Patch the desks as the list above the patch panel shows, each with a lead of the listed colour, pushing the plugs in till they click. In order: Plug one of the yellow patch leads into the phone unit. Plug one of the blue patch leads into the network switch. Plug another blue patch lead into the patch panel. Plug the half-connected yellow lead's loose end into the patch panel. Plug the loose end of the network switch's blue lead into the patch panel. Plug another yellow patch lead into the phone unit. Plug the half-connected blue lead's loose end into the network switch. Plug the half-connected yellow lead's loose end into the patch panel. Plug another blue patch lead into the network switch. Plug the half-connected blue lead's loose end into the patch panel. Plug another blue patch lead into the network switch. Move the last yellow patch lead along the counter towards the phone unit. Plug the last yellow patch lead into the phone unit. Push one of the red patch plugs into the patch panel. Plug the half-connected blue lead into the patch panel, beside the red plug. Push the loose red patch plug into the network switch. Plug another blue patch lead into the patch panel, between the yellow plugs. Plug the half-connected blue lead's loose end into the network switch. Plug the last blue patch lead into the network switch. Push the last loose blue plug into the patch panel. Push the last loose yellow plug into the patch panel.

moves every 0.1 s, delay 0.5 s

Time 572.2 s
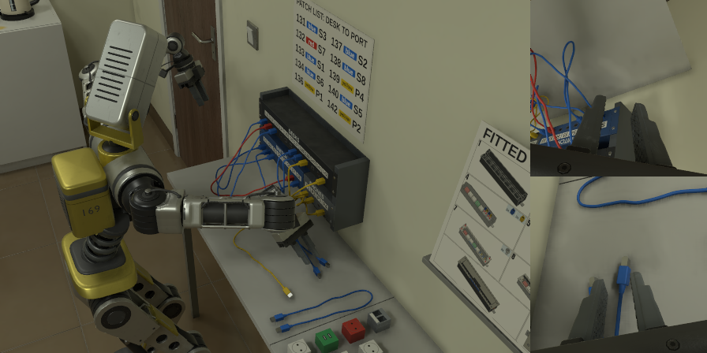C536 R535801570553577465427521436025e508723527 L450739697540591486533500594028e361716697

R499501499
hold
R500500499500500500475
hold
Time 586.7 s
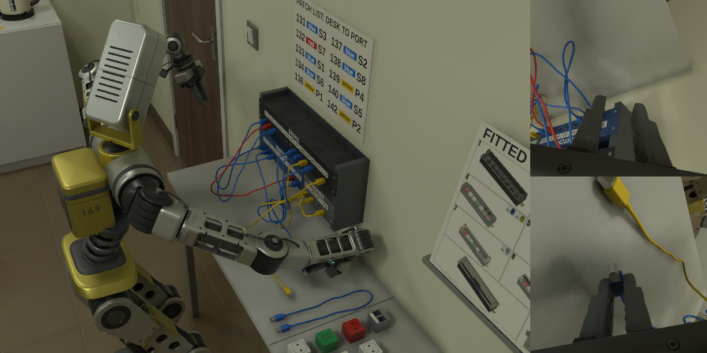C536 R528805565433568529430429506012e502748519 L450739697540591486533500594028e361715697

R494506497496507507500
R495507499
R497507499499501500500
hold
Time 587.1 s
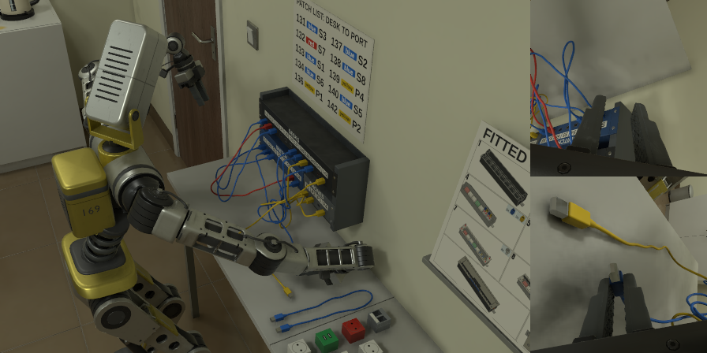C536 R524805564424553537455416529012e501751521 L450739697540591486533500594028e361715697

hold
hold
R500500500500500500510
R500500501500500500506
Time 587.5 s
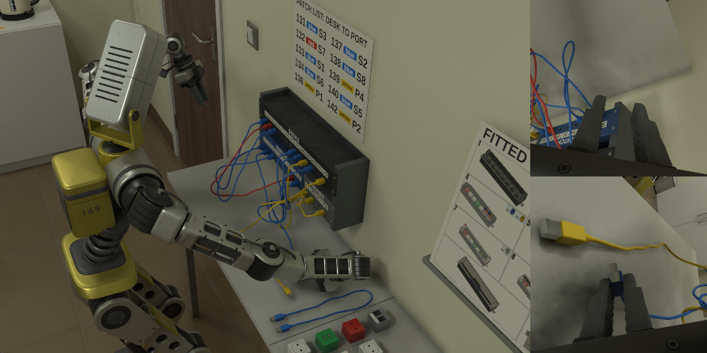C536 R521807563423549541465414537012e500753520 L450739697540591486533500594028e361715697

hold
hold
hold
hold
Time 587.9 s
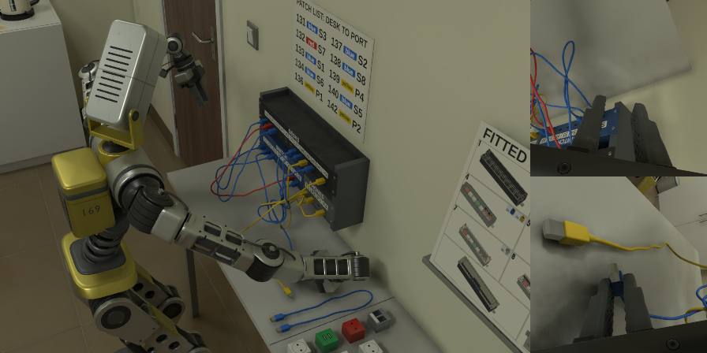C536 R521808563423549541465414537014e500754519 L450739697540591486533500594028e361715697

R499500497
R497499492
R495497486
R495495484
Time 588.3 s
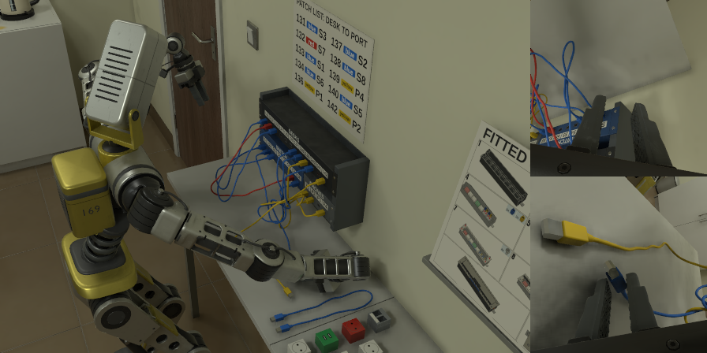C536 R521808563423549541465414537018e500754519 L450739697540591486533500594028e361715697

R496496487
R498498494
hold
hold
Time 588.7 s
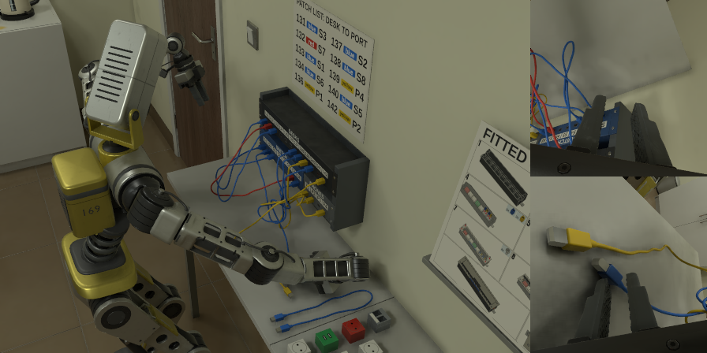C536 R520808561423550541464414537018e499754517 L450739697540591486533500594028e361716697

R500497500500499498503
R499494500500497495500
R499494500499495490500
R498496500499493485500
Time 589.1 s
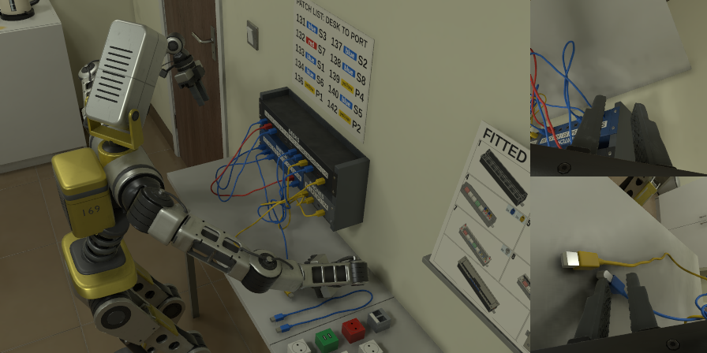C536 R519806557423550541464414537018e498753509 L450739697540591486533500594028e361715697

R498499500499491481500
R498502500498489478500
R499503500498488477500
R499503500499489477500
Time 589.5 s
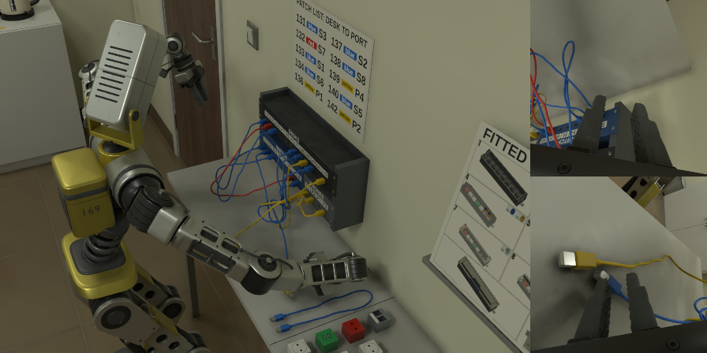C536 R518805557425554538459416536018e498753507 L450739697540591486533500594028e361715697

R499503501499489477500
R499503501498488477500
R500502501498488477500
R500501501498489477500
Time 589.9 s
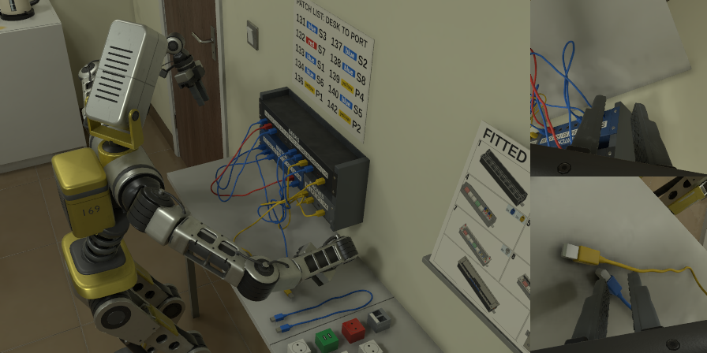C536 R518805557439575527431434530021e497748498 L450739697540591486533500594028e361715697

R500501501498490479500
R500500502499491481500
R500501501499492485500
R500501500499494489500
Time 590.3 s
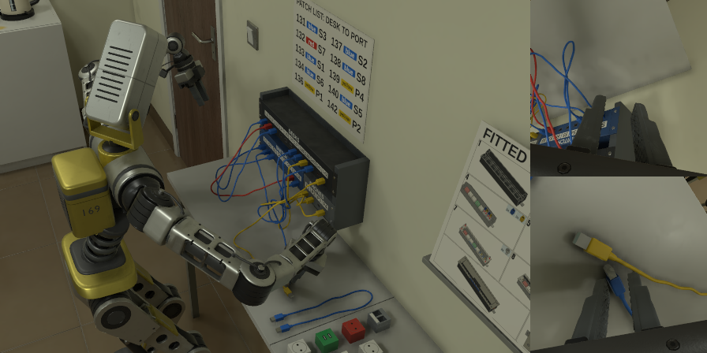C536 R517806557465592516409463517021e495744491 L450739697540591486533500594028e361715697

hold
hold
R501500500500500500500
hold
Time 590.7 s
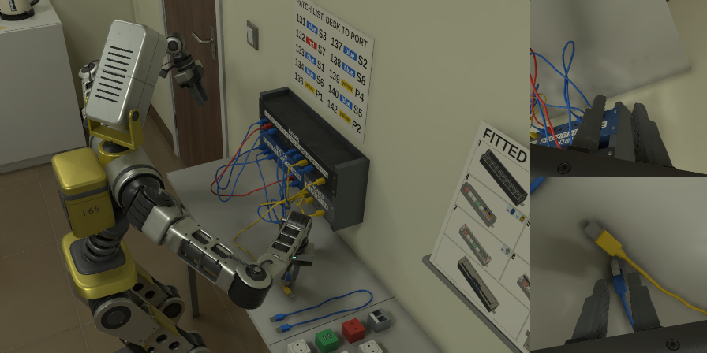C536 R517806557495599511400495502021e492742486 L450739697540591486533500594028e361715697

R501500501500500500511
R503500504497501500500
R506502506494502500500
R505507505
R502511502
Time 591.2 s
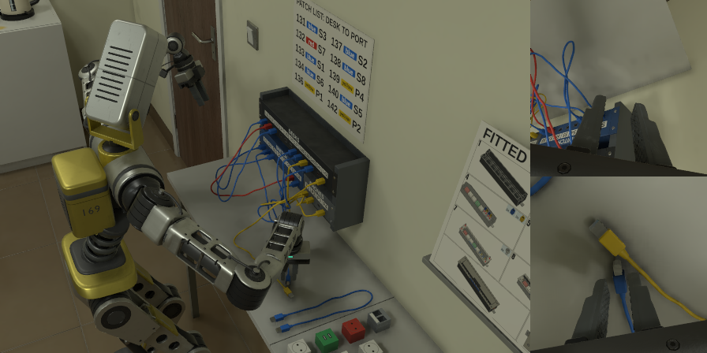C536 R517807557500599510400500499021e492742485 L450739697540591486533500594028e361715697

R502509500499499500500
R504503500500498500500
R506499500500498500500
R507498499500498500500
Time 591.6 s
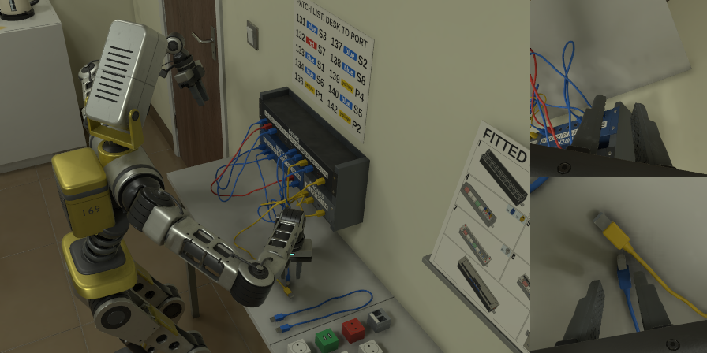C536 R519807559500600506400500501032e494743489 L450739697540591486533500594028e361715697

R508499500500497500500
R509499500500496499500
R510499501500495499500
R509499501500495500500
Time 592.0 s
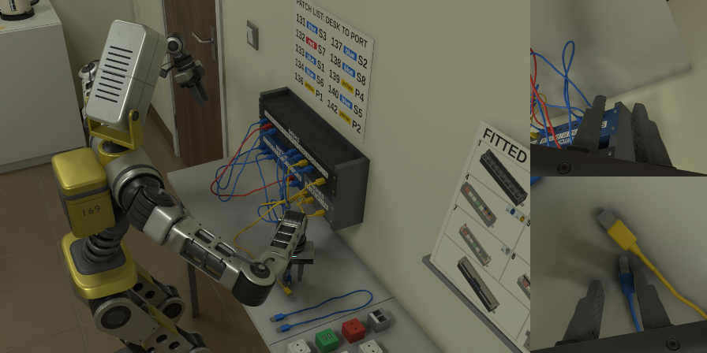C536 R520810560500600505400500499032e494744491 L450739697540591486533500594028e361715697

hold
R499499499
R495496496
R494494494
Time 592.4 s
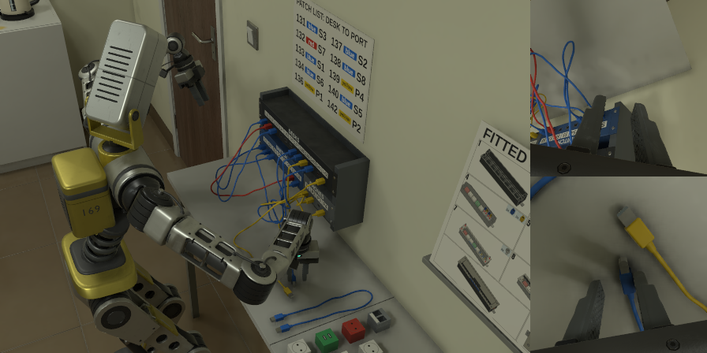C536 R524809559500600505400500495032e495744491 L450739697540591486533500594028e361715697

R496495496
hold
hold
hold
